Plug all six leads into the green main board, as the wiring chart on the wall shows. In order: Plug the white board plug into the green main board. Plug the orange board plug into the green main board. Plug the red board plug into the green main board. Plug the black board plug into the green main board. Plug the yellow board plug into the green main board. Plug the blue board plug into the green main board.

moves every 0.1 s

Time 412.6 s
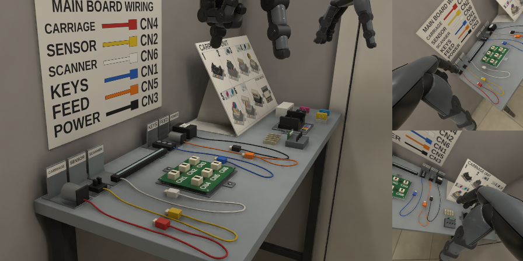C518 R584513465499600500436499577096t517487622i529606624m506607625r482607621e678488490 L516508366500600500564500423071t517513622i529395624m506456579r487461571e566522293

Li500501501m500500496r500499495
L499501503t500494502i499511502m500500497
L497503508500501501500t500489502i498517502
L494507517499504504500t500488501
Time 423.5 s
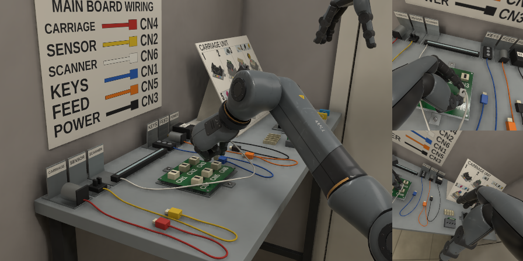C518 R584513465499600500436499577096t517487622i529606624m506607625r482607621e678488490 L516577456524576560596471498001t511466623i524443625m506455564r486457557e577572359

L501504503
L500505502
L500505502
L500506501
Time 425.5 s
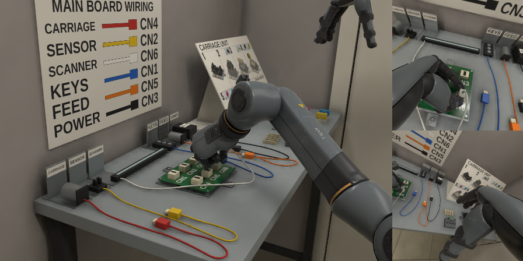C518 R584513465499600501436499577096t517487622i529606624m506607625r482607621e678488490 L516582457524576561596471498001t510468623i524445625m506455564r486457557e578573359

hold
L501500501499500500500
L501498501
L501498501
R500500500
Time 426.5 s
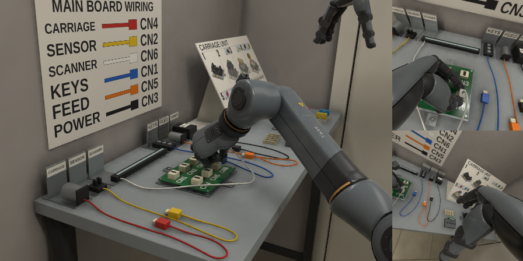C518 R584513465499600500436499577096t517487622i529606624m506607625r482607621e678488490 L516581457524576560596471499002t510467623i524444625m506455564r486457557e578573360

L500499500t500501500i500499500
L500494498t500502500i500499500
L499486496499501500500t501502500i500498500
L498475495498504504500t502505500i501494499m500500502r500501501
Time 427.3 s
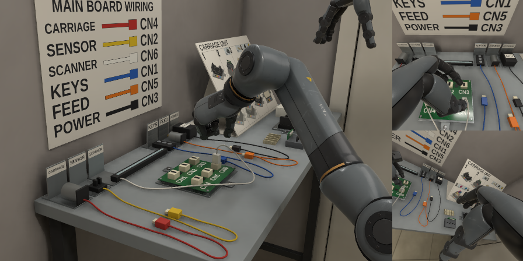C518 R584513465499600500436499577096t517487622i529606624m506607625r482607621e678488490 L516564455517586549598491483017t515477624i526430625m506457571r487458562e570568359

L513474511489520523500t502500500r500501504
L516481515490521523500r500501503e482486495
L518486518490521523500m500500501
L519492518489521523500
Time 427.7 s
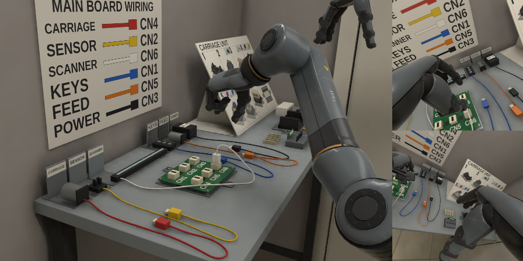C518 R584513465499600500436499577096t517487622i529606624m506607625r482607621e678488490 L522555460497595532586519453018t516477624i526430625m506456574r487460566e563562358

L519496519489520523500r500500501
L519500520490520523500
R501500500 L519503520490521523500
L519508519490521523500
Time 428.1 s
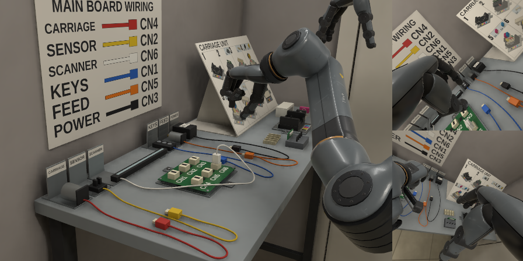C518 R584513465499600500436499577096t517487622i529606624m506607625r482607621e678488490 L530555469471593522558535426017t516477624i526430625m506456575r487460567e558557358

L518511518490520523500
L518515517489520523500
L517517517489521522500
L516521516490521522500
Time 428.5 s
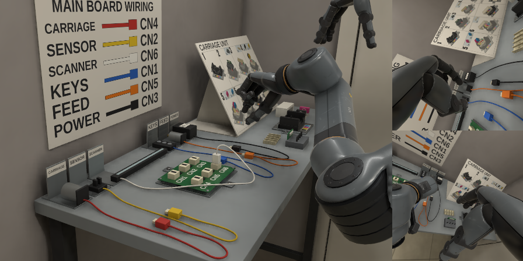C518 R584513465499600500436499577096t517487622i529606624m506607625r482607621e678488490 L537560476447582521519536409017t516477624i526430625m506456575r487460567e555554358

L514526514490520522500e494492497
L511529510491518520500
L508529507493515516500
L505524504496509509500
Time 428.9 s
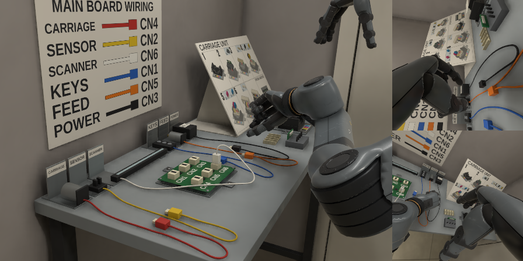C518 R584513465499600500436499577096t517487622i529606624m506607625r482607621e678488490 L541571481430566528485524404017t516477624i526430625m506456575r487460567e554552357

L502517502498504504500
L501509500
L501503500
hold
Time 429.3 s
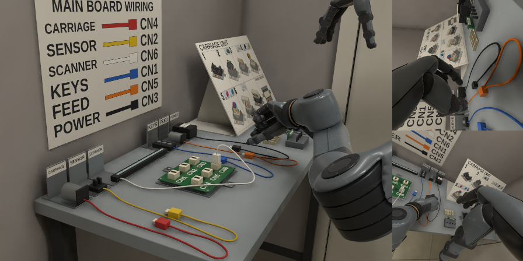C518 R584513465499600500436499577096t517487622i529606624m506607625r482607621e678488490 L542575482429564529481522404017t516477624i526430625m506456575r487460567e555553357

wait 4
L499499499
hold
L500500500
hold
L501501500500501500500
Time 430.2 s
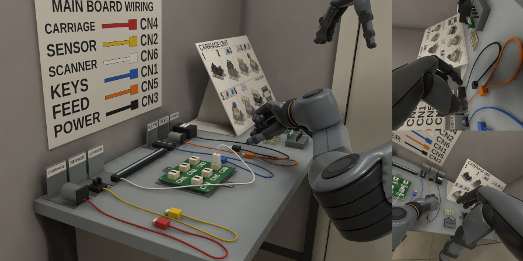C518 R584513465499600500436499577096t517487622i529606624m506607625r482607621e678488490 L541575482429564529481522404017t516477624i526430625m506456575r487460567e555553357

L501508499500504500500
L502516499500507500500
L501520499500506500500
L501521499500504500500
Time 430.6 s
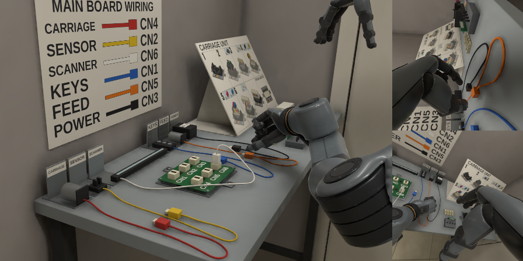C518 R584513465499600500436499577096t517487622i529606624m506607625r482607621e678488490 L542581482431564534474522406017t516477624i526430625m506456575r487460567e555554354

L501517499
L500512500
hold
hold
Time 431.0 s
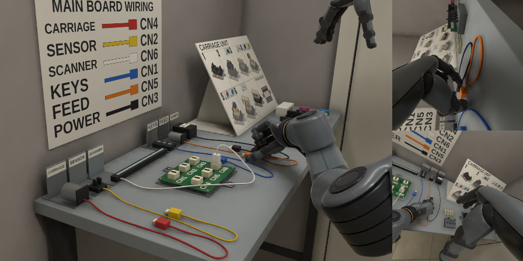C518 R584513465499600500436499577096t517487622i529606624m506607625r482607621e678488490 L542586482432564535472522406017t516477624i526430625m506456575r487460567e557556354

hold
L500500500t500495500i499505500
L500501500
Lt500495500i499505500
Lt500496500i499505500
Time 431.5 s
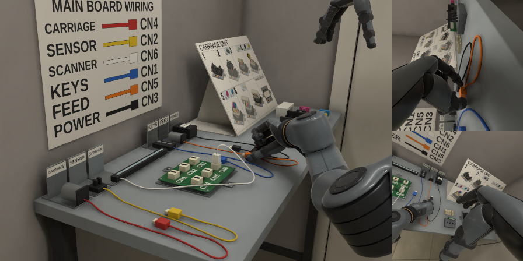C518 R584513465499600500436499577096t517487622i529606624m506607625r482607621e678488490 L542587482432564535472522406011t517473624i525435625m506456575r487460567e557556354

Lt500496500i499505500
Lt500496500i499506500
Lt500496500i499506500
Lt500499499i500502499
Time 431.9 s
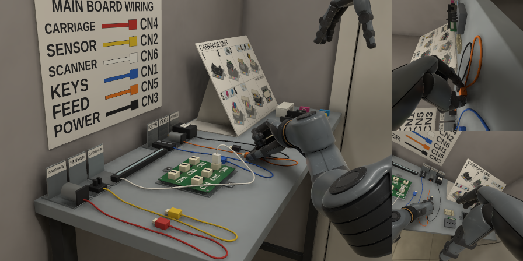C518 R584513465499600500436499577096t517487622i529606624m506607625r482607621e678488490 L542587482432564535472522406005t516469624i525440626m506456575r487460567e557556354

Lt501488497i499512496m500500499r500500498
Lt502478493i498522491m500500497r500500497
Lt504472490i498527488
L500499500i498526487m500500497r500500497
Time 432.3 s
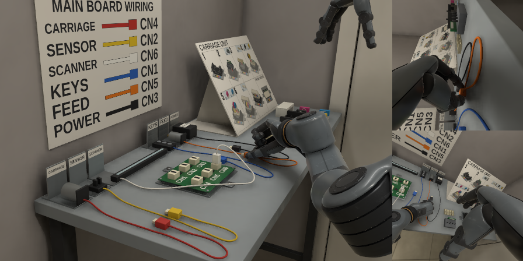C518 R584513465499600500436499577096t517487622i529606624m506607625r482607621e678488490 L542587482432564535472522406001t513467623i524442625m506456572r487460564e557556354

L500493499t506474490i498526487m500500497r500500497
L500485499500499499500t507474490m500500497
L498475498502495494500m500500497r500500497e492491500
L495467495505490488500e493492499
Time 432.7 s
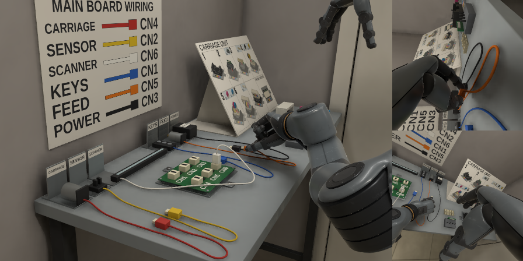C518 R584513465499600500436499577096t517487622i529606624m506607625r482607621e678488490 L542581481433566534476524406000t511466623i524443625m506456569r487460561e555554354

L491463491507485482500m500500497r500500497
L489463488508482479500
L486468486508481477500
L484473484509480476500m500500497r500499498
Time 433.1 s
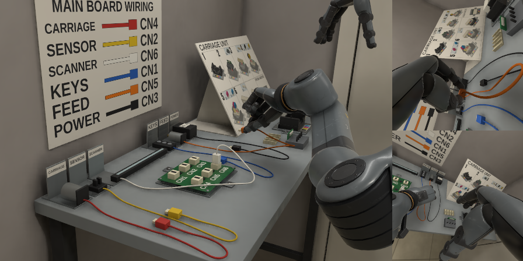C518 R584513465499600500436499577096t517487622i529606624m506607625r482607621e678488490 L537566476448581527508537407000t511466623i524443625m506456566r487460558e554553353

L482478482509479476500
L482481480509479477500
L481485479509480477500m500499499r500498499
L480488478509480476500
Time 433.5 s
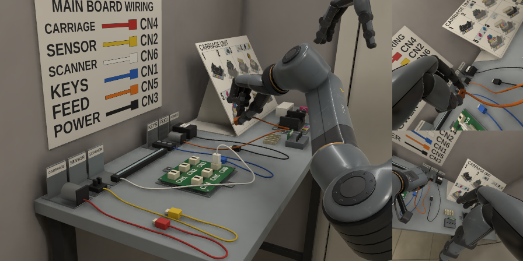C518 R584513465499600500436499577096t517487622i529606624m506607625r482607621e678488490 L530559468472592527549538421000t511466623i524443625m506456563r487458557e557556351

L479491478508479476500
L479494477508479476500e505506497
L479498476509479476500
L478501475509480477500
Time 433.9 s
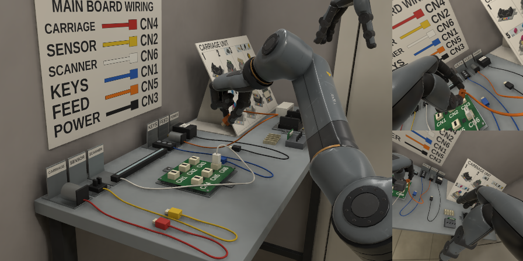C518 R584513465499600500436499577096t517487622i529606624m506607625r482607621e678488490 L522556458498594534581522445000t511466623i524443625m506455563r486457556e559559350

L478505475509480477500
L478510474509480477500
L478517475508480477500
L479523476508481477500
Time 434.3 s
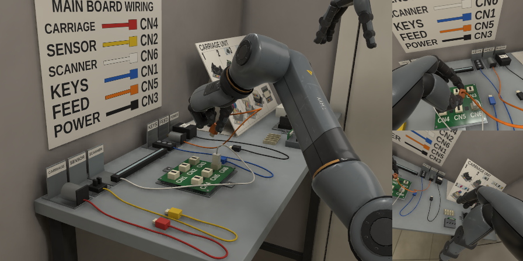C518 R584513465499600500436499577096t517487622i529606624m506607625r482607621e678488490 L513561448518586548596495473000t511466623i524443625m506455563r486457556e565564348

L484529480507484480500
L489532485505487485500
L494526493503492492500
L497518497
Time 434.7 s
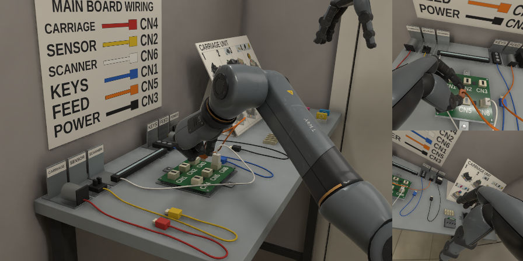C518 R584513465499600500436499577096t517487622i529606624m506607625r482607621e678488490 L508572442527577558596474490000t510466623i524443625m506455563r486457556e571569347

L500509499
R500500500
hold
hold
hold
